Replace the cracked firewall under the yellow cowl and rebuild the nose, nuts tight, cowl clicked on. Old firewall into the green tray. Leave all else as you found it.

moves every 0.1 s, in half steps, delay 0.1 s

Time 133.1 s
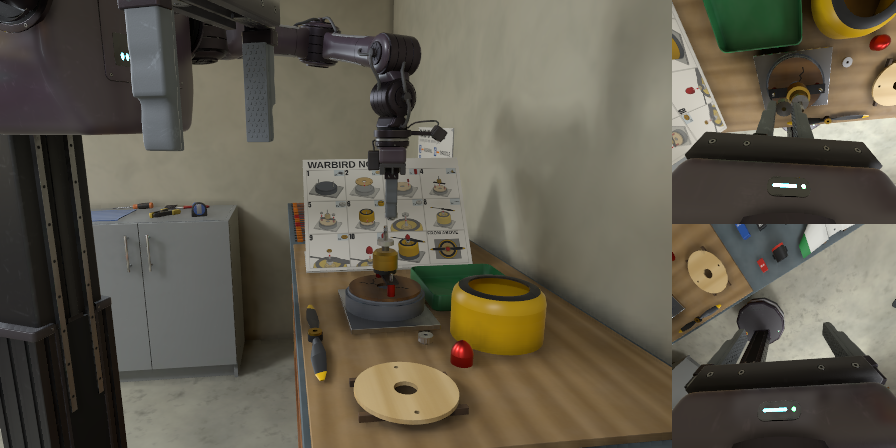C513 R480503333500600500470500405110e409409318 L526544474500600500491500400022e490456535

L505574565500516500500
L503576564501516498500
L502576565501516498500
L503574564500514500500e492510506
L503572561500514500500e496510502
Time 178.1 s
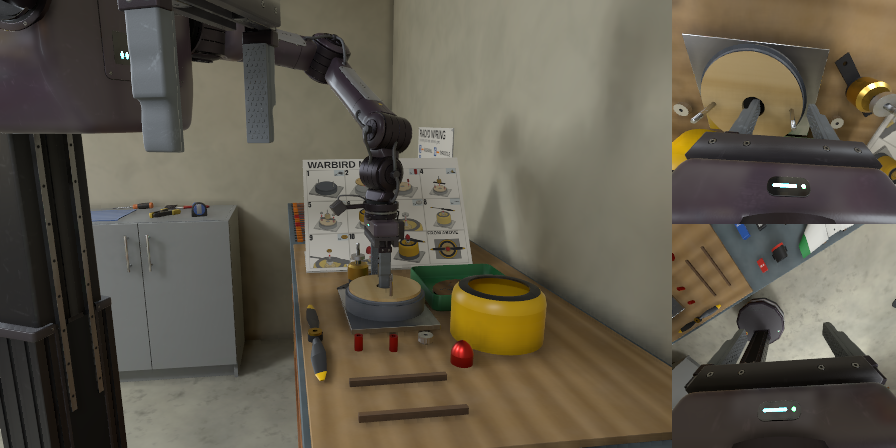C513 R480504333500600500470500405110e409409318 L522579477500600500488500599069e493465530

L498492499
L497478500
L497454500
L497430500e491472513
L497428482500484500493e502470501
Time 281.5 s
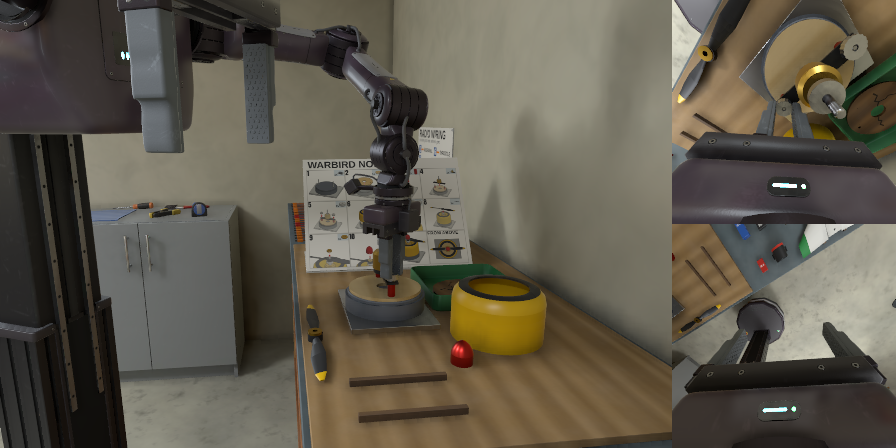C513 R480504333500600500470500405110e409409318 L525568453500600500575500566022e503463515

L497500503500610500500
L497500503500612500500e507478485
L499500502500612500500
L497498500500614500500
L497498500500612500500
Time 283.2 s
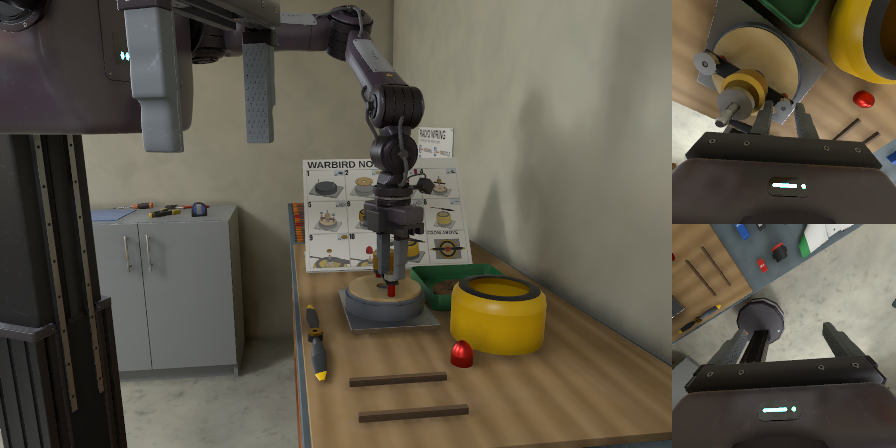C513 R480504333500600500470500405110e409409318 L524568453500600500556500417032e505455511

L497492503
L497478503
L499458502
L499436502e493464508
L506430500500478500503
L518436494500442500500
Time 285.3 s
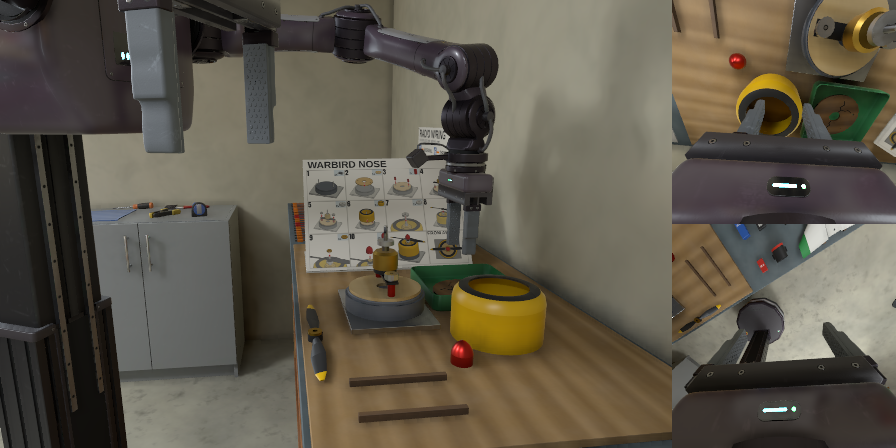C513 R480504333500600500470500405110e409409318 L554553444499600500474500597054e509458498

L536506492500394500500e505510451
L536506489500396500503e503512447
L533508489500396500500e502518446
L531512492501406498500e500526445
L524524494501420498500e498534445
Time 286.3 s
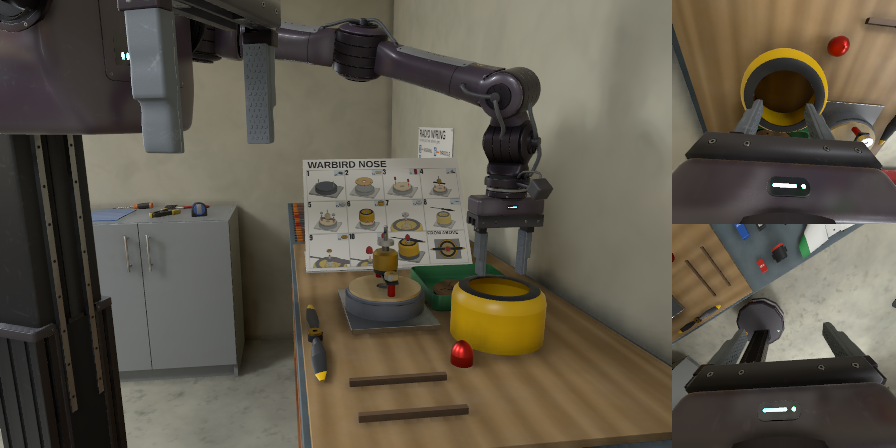C513 R480504333500600500470500405110e409409318 L569563440500600500401500489060e510468478

hold
hold
hold
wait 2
L493498505
hold
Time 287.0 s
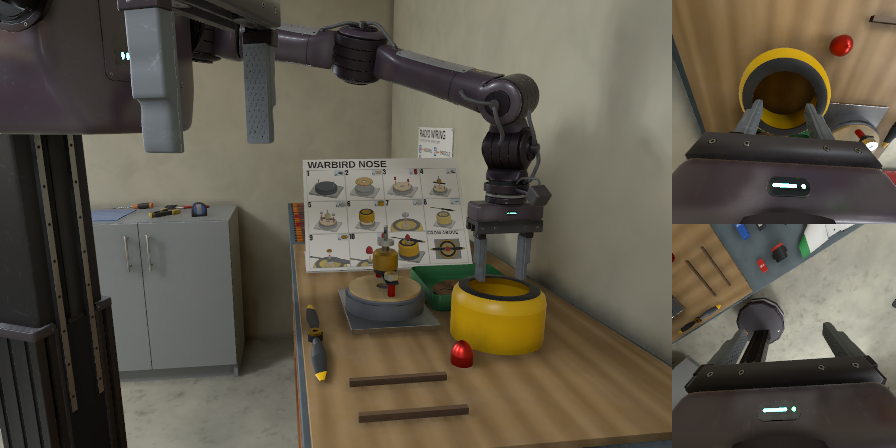C513 R480504333500600500470500405110e409409318 L569565440500600500401500489060e510469478

hold
hold
L495508503
L493518502502500501500
L493526502
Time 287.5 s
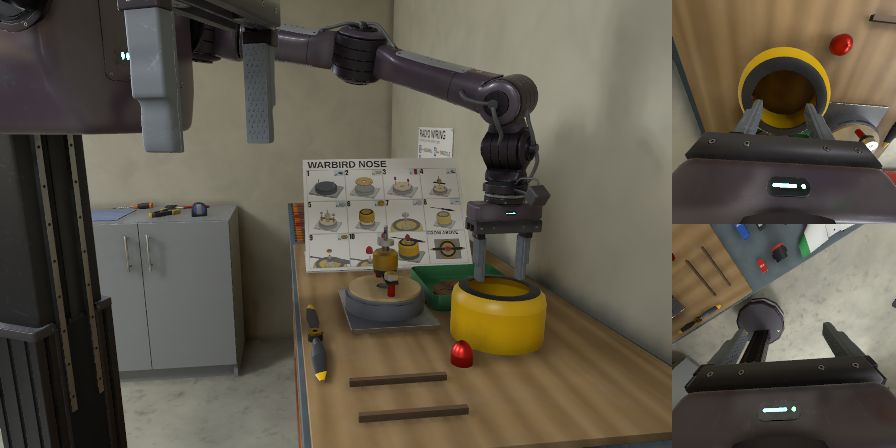C513 R480504333500600500470500405110e409409318 L568566440500600500401500489060e510470478

L495530503
L496526505
L495516503498500499536
L495510503
L496506505
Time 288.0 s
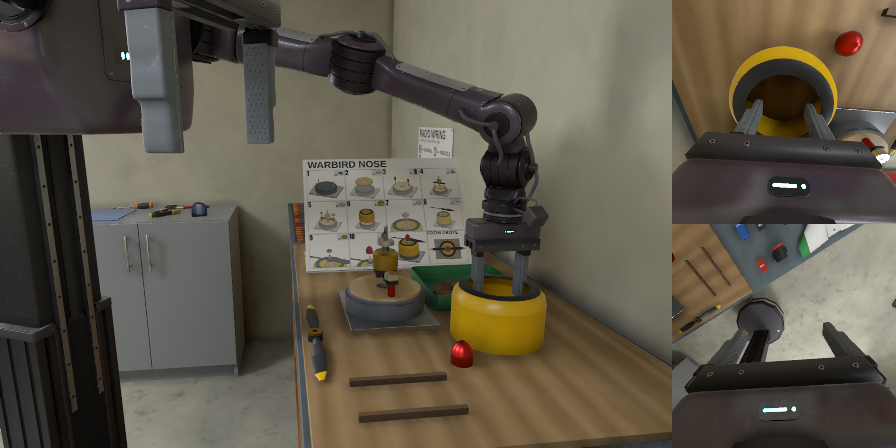C513 R480504333500600500470500405110e409409318 L568573440500600500401500489060e508474474

hold
hold
hold
hold
hold
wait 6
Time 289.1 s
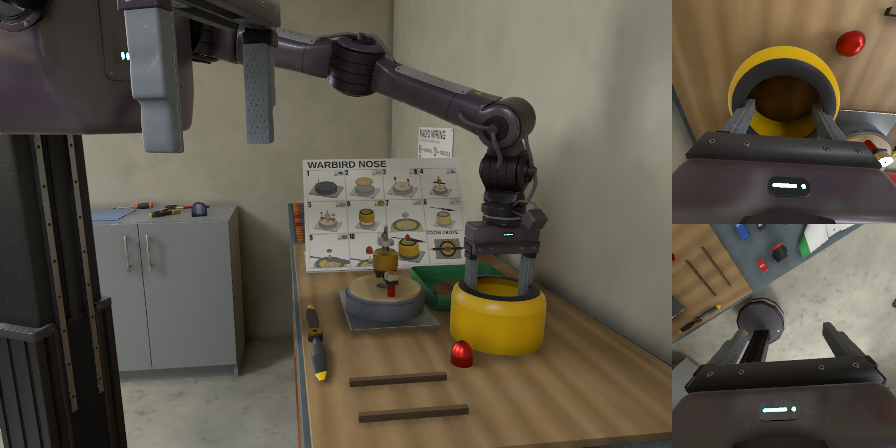C513 R480504333500600500470500405110e409409318 L568574440500600500401500489082e508475474

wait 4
L495484503
L495468503
L490446505
L482428511
L466416521e511444563
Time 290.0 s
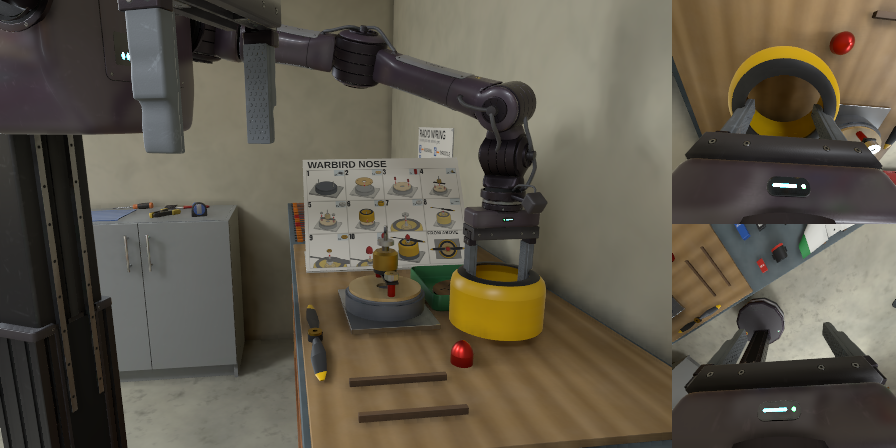C513 R480504333500600500470500405110e409409318 L567566441500600500401500489082e509471479

L450414530e502430576
Re511498502 L439416537e494422574
L437420538502498501500e486424565
L436422537e480432560
L436422537e474436557
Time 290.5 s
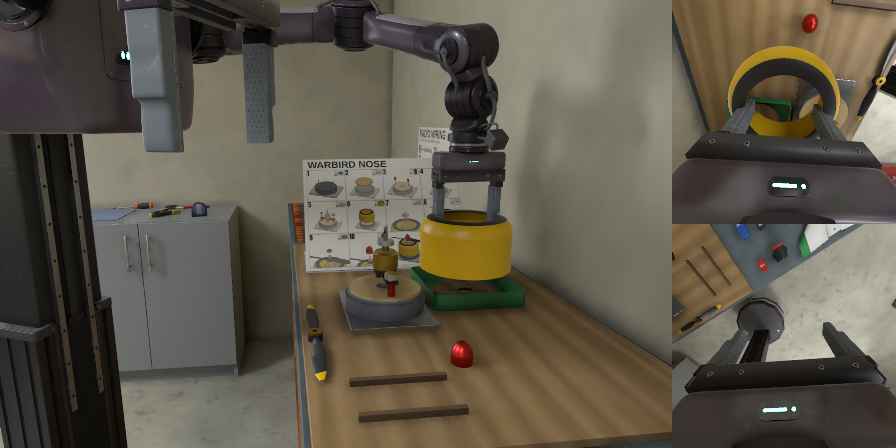C513 R480504333500600500470500405110e409409318 L554543449501600500401501488082e508452501

L435424539e469442557
L430428540e463448558
L425438543499498502500e459456557
L421450548e454464558
L421474548502498501500e457480555
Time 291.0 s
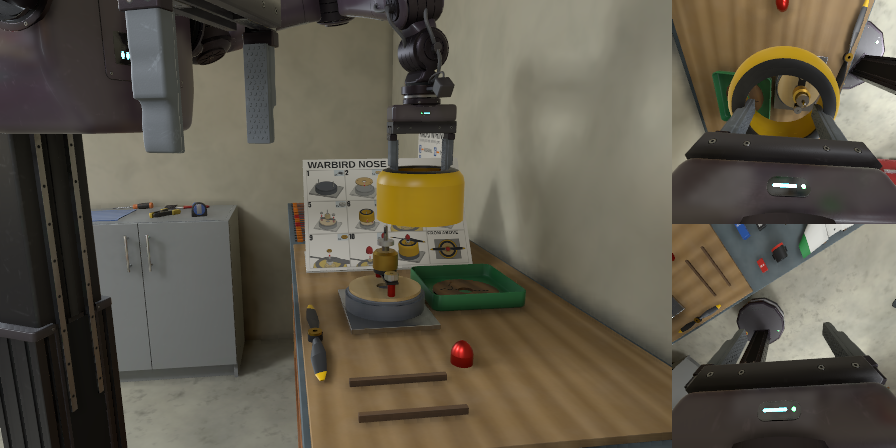C513 R480504333500600500470500405110e409409318 L535525460501600500401501488082e498436519

L428502543e465502549
L455538527e487518524
L484568510e511530499
L497580500
L501578498
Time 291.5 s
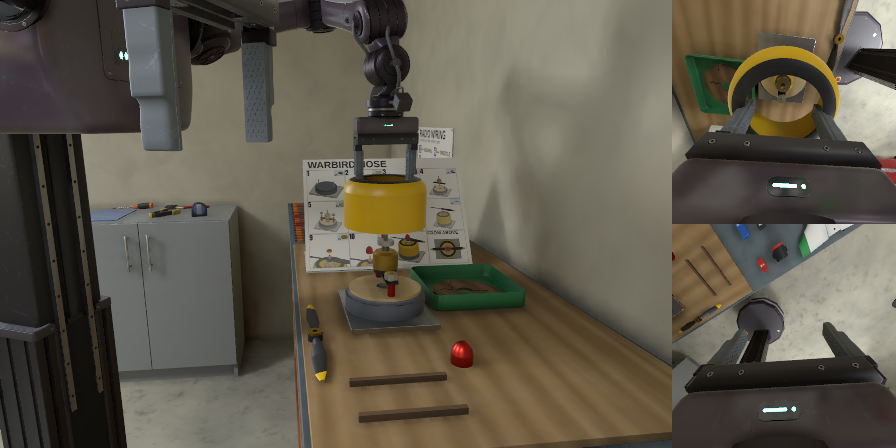C513 R480504333500600500470500405110e410409319 L522533467500600501401500487082e491438529

L499564502
L494548500
L494530500e510526495
L496520502e506524500
hold
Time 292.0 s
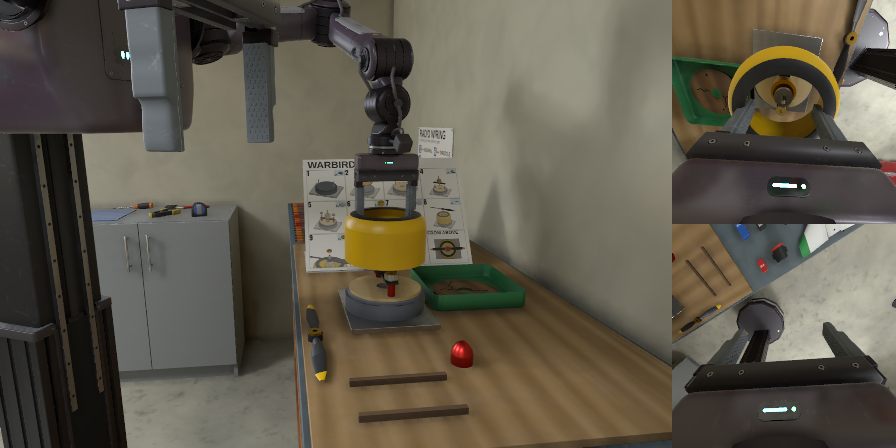C513 R480504333500600500470500405110e409409318 L523548467500600501401500487082e495445527

L500502500
L500498500
hold
hold
hold
hold
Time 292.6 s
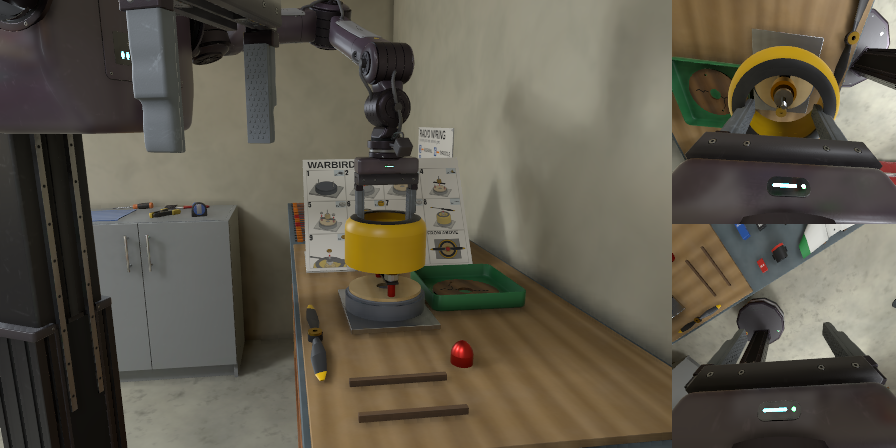C513 R480504333500600500470500405110e409409318 L523549467500600501401500487082e495447527

L498498499
hold
hold
hold
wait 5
L499510502
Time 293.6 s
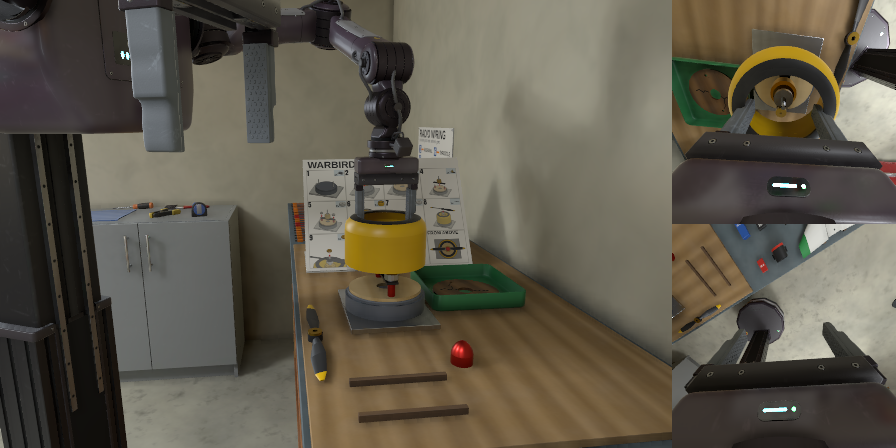C513 R480504333500600500470500405110e409409318 L523549467500600501401500487082e495447527

L500524500497500500500
L499540502
L497546500e509534492
L497542500e508534494
L497532500e508520491
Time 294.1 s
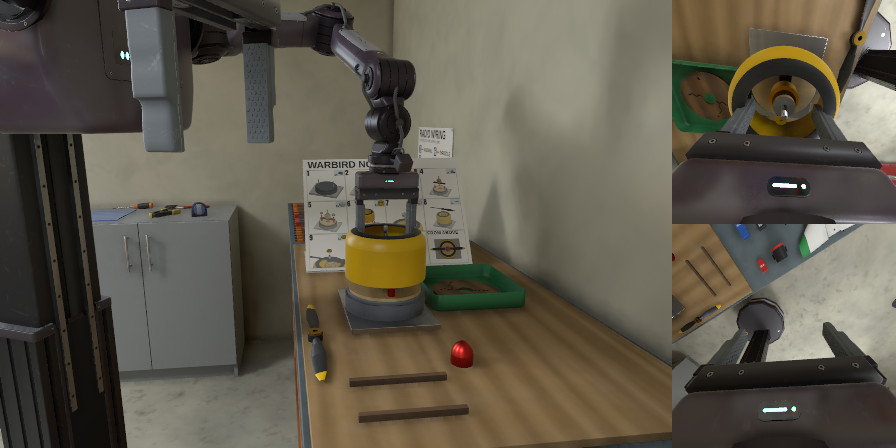C513 R480504333500600500470500405110e409409318 L523557467500600499401500487082e496451526

L499524502
L497520500
L497518500
L497518500
L499522502
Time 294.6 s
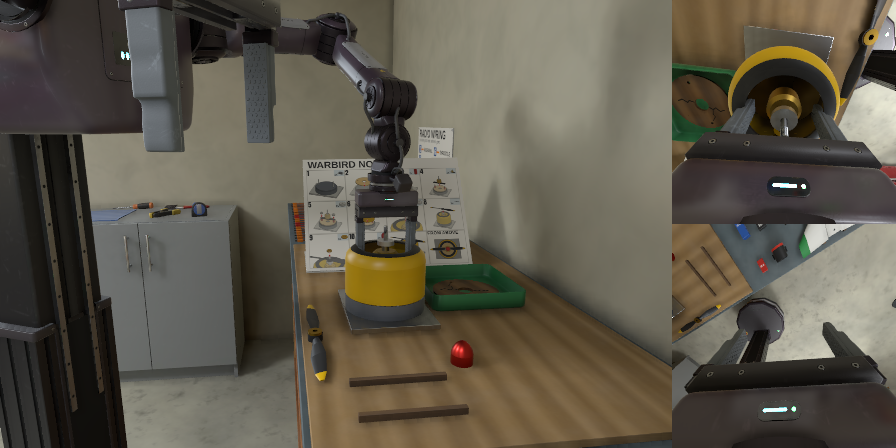C513 R480504333500600500470500405110e409409318 L523564467500600500401500487082e498455525

L499528502500500500500
hold
hold
hold
L499516502
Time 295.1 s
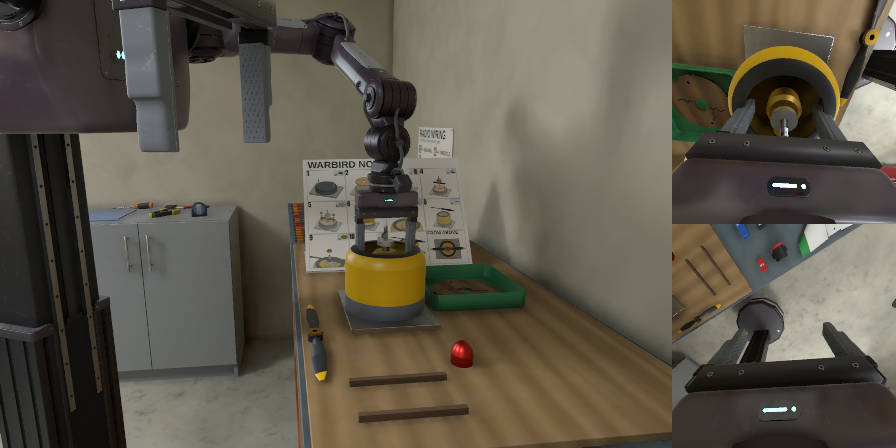C513 R480504333500600500470500405110e410409319 L523564467500600500401500487082e498456524

L499506502
L499498502
L497492500
hold
hold
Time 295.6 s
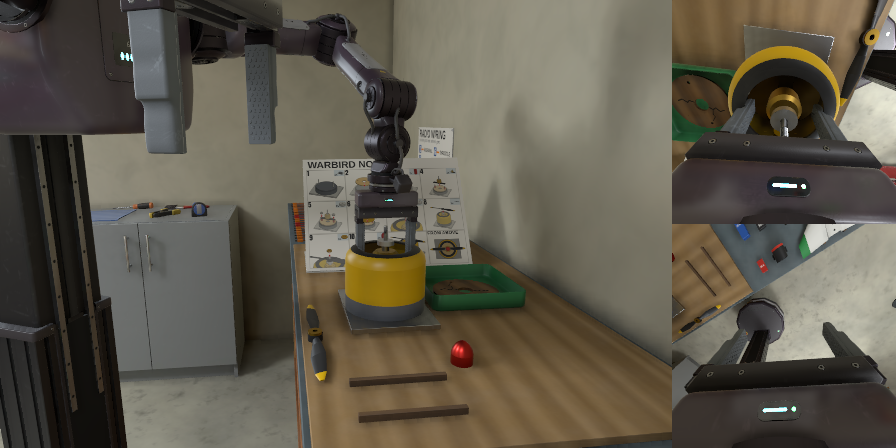C513 R481504333500600500470500405110e410409319 L523564467500600500401500487082e498456525

hold
hold
hold
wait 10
L499494502
L499496502500500500490
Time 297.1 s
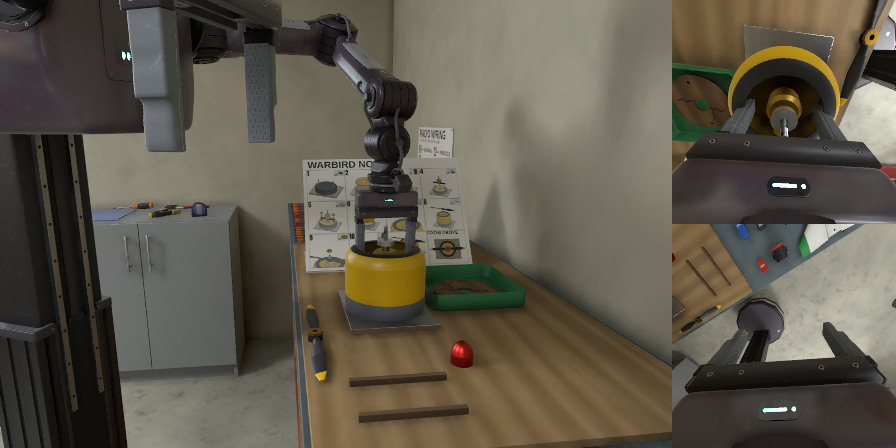C513 R480504333500600500470500405110e409409318 L523564467500600500401500487082e497456525

L499498502500500500490
L499498502500500500490
hold
hold
L497498500500500500490
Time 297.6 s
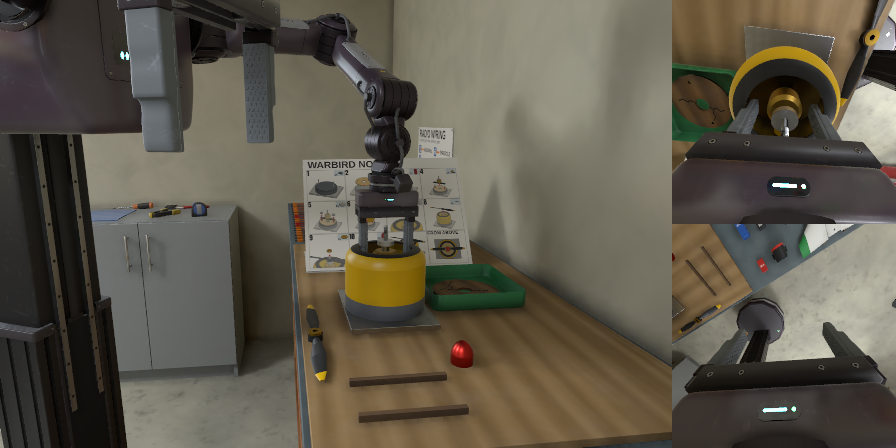C513 R480504333500600500470500405110e409409318 L523564467500600500401500487072e498456525

hold
hold
L496498502
L496486502
L499470502
L499446502
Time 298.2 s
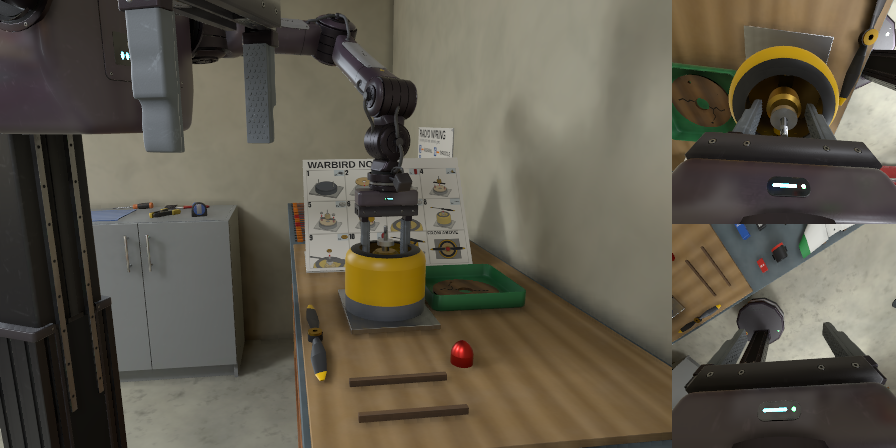C513 R480504333500600500470500405110e409409318 L523563467500600500401500487062e497455525

L494428498500500500496e491470511
L481424486e495466503
L465434470500502500490
L447476451
L432518438502502501484
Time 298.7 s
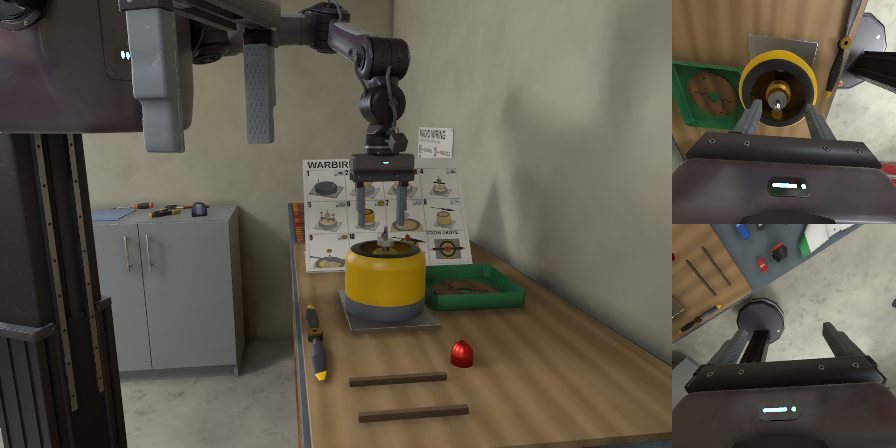C513 R480504333500600500470500405110e409409318 L520545463500600499401500487062e495448528

L429540435502504501500
L432548435
L435558441500502500500e537528427
Re503500500 L438566446e532534427
Re507500501 L444572454497502500500e525546432
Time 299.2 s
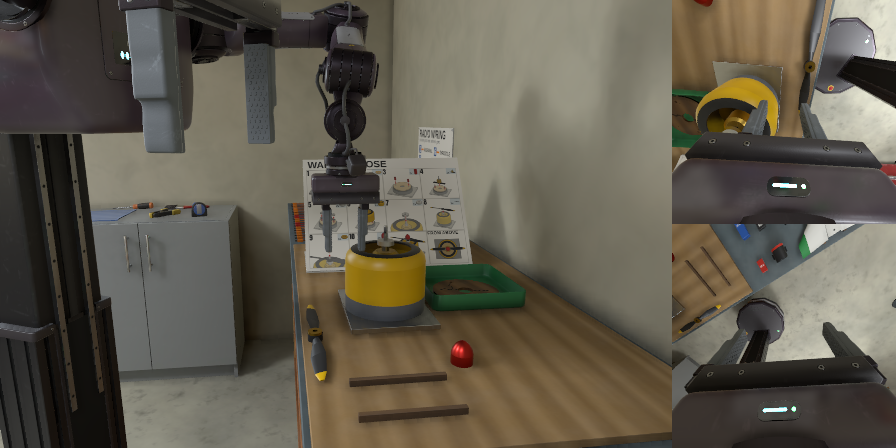C513 R480504333500600500470500405110e410409318 L502556446500600500401500490046e505453512

L452578461497504500497
L465574470
L479566482
L488552492
L494538500
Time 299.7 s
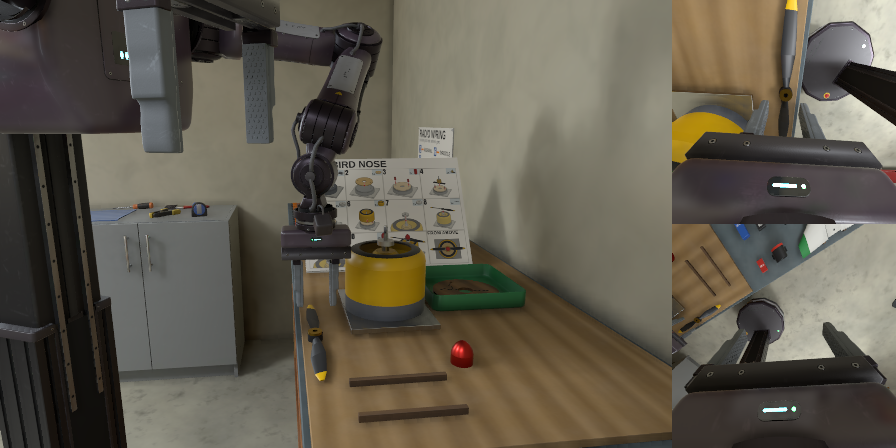C513 R480504333500600500470500405110e409409318 L491576436500600500400500492043e509467496

L497524503
L500516503
L499508502
L499502502
hold
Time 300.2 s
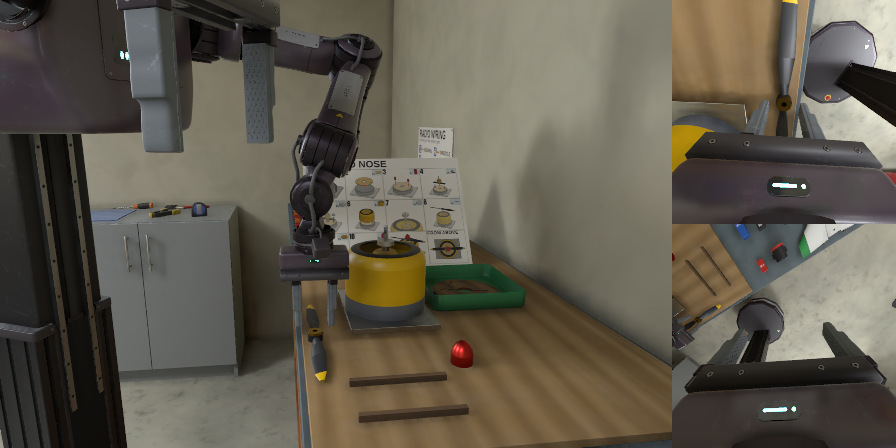C513 R480504333500600500470500405110e409409318 L490583436500600499400500492043e508471495

hold
hold
hold
L500500503
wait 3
L497508503501500498500
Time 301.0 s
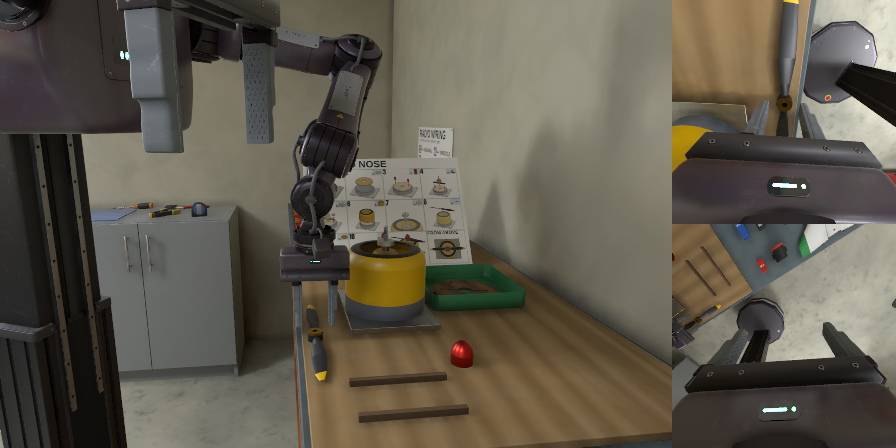C513 R480504333500600500470500405110e409409318 L491583436500600499400500492043e508471495

L498516506e501504487
L498522506
L499522502
L499518502
L499510502
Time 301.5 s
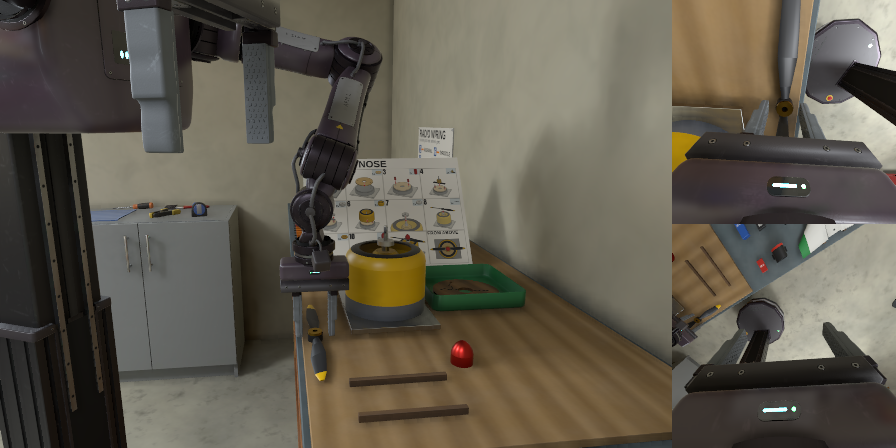C513 R480504333500600500470500405110e409409318 L491588436500600500400500492043e508473493

L499506502
hold
hold
L497498503500500500467
hold
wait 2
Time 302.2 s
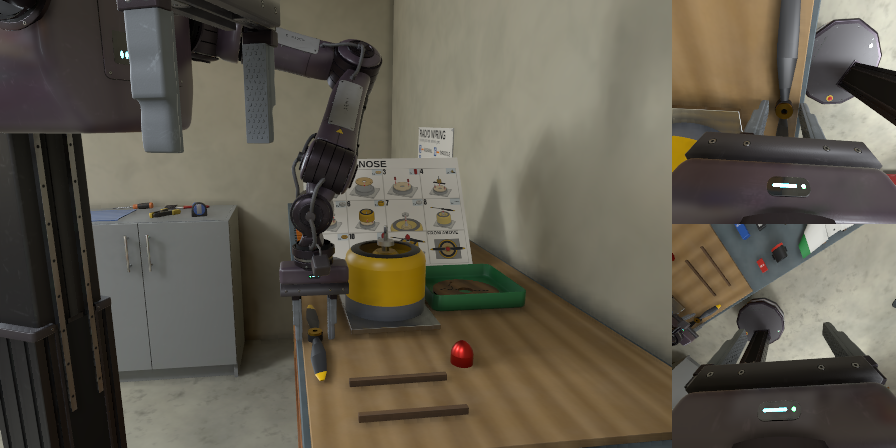C513 R480504333500600500470500405110e409409318 L491589436500600500400500492043e508474493

hold
hold
L499498502
L499486502
L500468503
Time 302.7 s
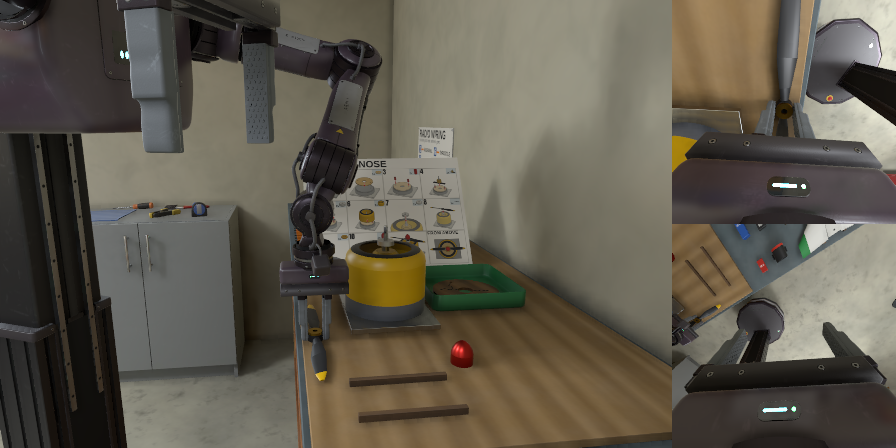C513 R480504333500600500470500405110e409409318 L491589436500600500400500492025e508474493

L505444507
L511426512
L521412521e500440534
L529406531
L535406536
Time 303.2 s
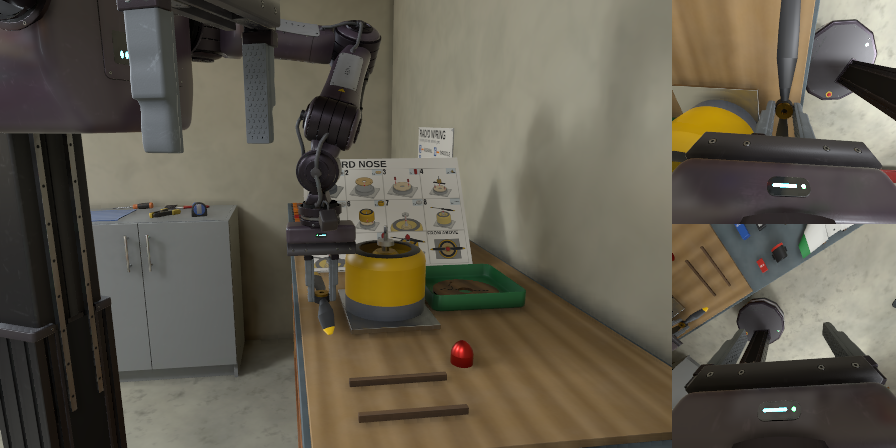C513 R480504333500600500470500405110e409409318 L494570439501600500400501492025e508464500

L540410540
L547418546
L555428553e470458556
L562438559e467464553
L565444562
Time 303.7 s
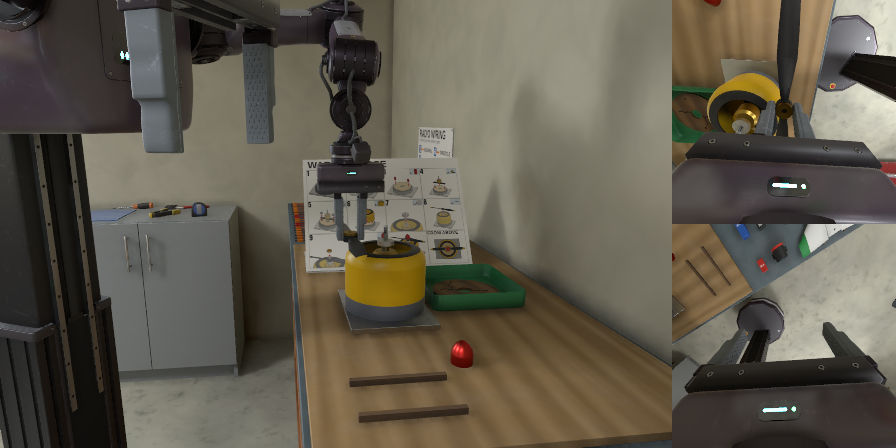C513 R480504333500600500470500405110e409409318 L508548452500600500400500492025e502450517

L564450561
L558460556
L540492540
L523520523
L508528509
